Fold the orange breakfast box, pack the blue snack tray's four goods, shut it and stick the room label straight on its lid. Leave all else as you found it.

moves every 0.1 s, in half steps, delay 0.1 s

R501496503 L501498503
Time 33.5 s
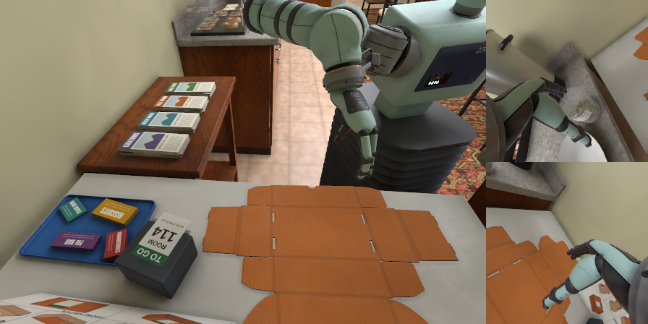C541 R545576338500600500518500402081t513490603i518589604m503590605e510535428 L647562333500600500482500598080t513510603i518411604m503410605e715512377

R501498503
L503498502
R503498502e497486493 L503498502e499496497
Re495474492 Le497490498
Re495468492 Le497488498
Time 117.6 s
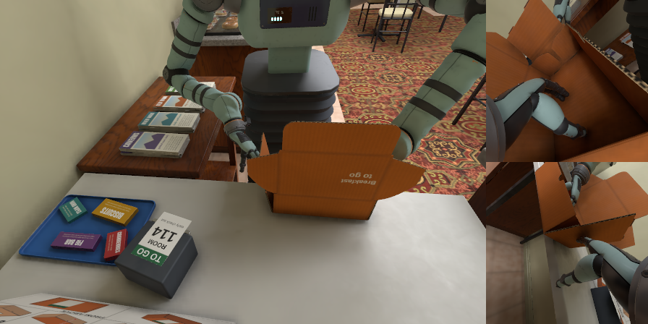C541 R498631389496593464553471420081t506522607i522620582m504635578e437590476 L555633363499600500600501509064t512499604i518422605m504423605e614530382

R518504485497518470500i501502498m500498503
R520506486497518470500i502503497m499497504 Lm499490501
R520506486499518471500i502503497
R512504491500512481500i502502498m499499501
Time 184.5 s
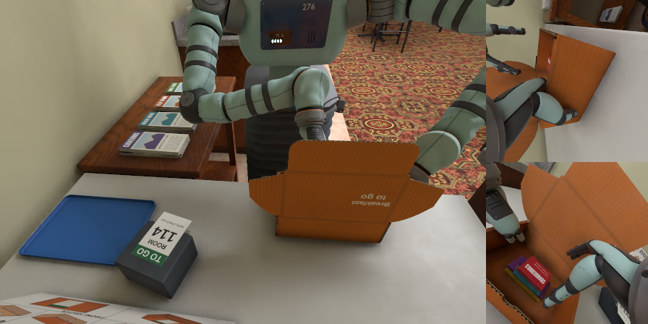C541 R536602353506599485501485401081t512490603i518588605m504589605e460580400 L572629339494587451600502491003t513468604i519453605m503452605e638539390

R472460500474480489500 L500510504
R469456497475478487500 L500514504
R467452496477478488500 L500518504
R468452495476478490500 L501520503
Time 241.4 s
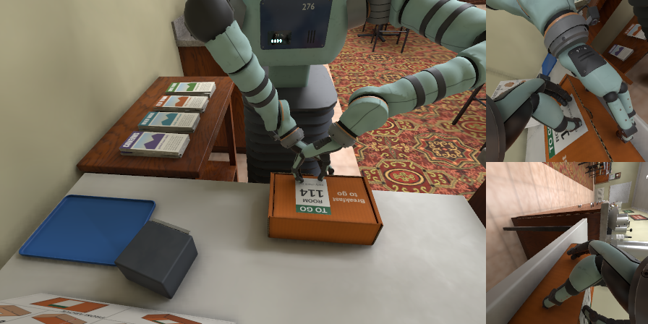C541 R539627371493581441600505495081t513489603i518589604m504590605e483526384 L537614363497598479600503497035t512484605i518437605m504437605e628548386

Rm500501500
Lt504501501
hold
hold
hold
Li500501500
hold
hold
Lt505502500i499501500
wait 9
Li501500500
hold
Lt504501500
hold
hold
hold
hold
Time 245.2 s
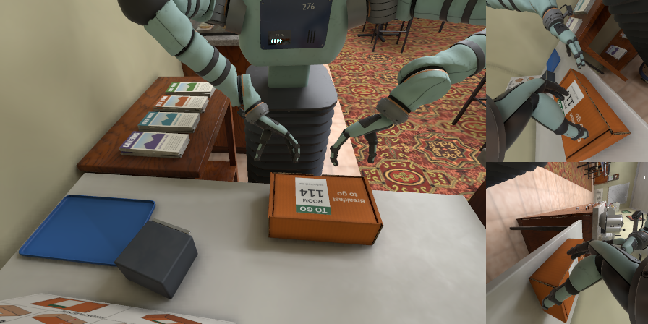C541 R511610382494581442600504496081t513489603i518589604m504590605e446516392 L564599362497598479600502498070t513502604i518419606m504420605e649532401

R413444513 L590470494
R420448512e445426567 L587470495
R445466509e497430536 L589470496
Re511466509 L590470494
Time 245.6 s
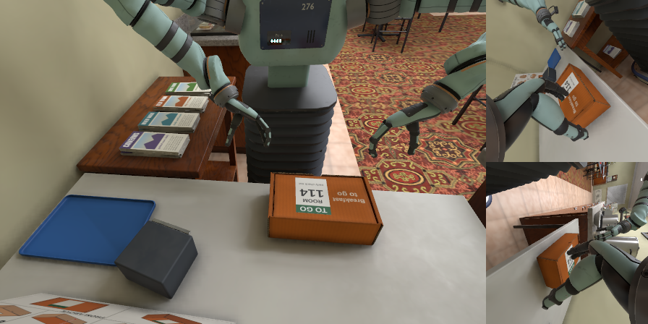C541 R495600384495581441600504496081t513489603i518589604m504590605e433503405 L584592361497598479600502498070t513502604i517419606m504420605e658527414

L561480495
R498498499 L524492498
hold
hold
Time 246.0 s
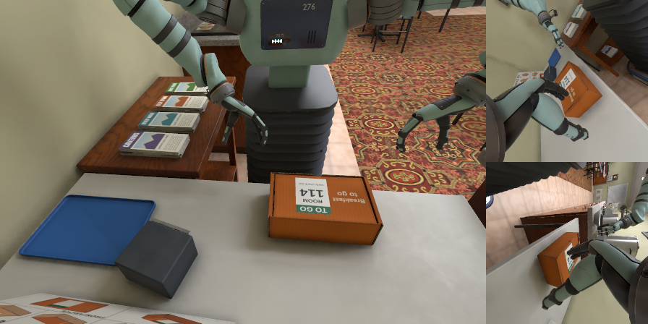C541 R495600384494581442600505496081t513489603i518589604m504590605e433502405 L592590360497598479600502498070t513502604i517420606m504420605e661525419

hold
hold
hold
L501498503
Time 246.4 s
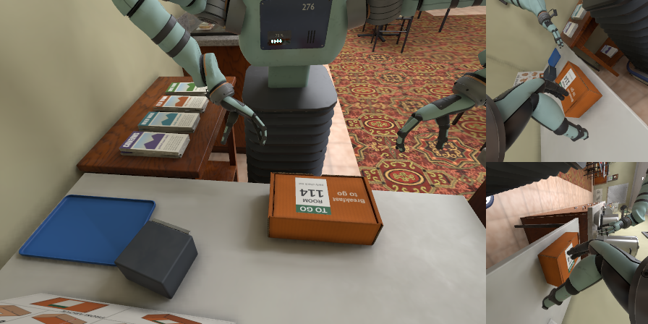C541 R495600384494581442600505496081t513489603i518589604m504590605e433502405 L592590360497598479600502498070t513502604i517420606m504420605e661525419

hold
hold
hold
hold
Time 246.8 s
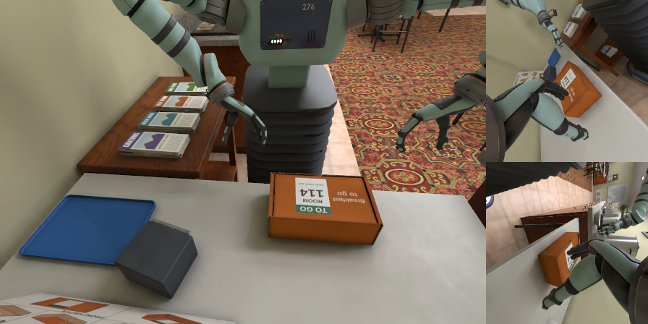C541 R495600384494581442600505496081t513489603i518589604m504590605e433502405 L592590360498598479600502498070t513502604i517420606m504420605e661525419

hold
hold
hold
hold
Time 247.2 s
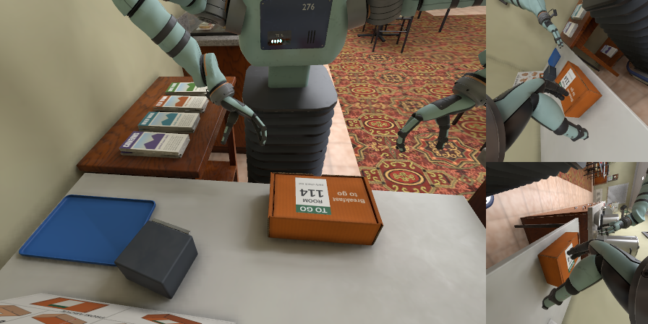C541 R495600384494581442600505496081t513489603i518589604m504590605e433502405 L592590360498598479600502498070t513502604i517420606m504420605e661525419

hold
hold
hold
hold
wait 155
done
